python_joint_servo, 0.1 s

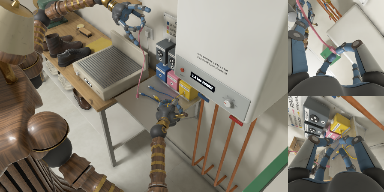R joints 62 60 -101 120 17 -27 -118, 750 -43 1002, 73 63 -26, -39 8 -92, 36, tips 0 -28 179, 27 0 179, 0 28 179, -28 0 179. L joints 72 98 -66 111 -46 45 62, 680 176 1408, 41 -83 -37, 90 44 0, 7, tips 0 12 162, 115 0 177, -3 -15 162, -116 0 177. Torso joints 308. Base. Camera 144 -917 2115, 31 64 -70, 88 -47 -4
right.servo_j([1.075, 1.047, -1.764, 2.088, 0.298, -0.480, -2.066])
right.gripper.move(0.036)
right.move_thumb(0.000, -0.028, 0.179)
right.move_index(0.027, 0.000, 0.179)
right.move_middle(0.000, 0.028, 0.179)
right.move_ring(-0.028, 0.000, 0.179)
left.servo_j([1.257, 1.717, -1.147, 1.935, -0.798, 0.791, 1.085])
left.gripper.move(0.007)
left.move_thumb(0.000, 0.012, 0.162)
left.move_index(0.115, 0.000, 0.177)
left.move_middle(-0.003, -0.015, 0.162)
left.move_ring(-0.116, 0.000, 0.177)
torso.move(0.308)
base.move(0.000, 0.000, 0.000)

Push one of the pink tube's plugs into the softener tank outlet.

left.gripper.move(0.000)
left.move_thumb(0.000, -0.011, 0.140)
left.move_middle(0.000, 0.018, 0.129)
left.move_ring(-0.117, 0.000, 0.176)
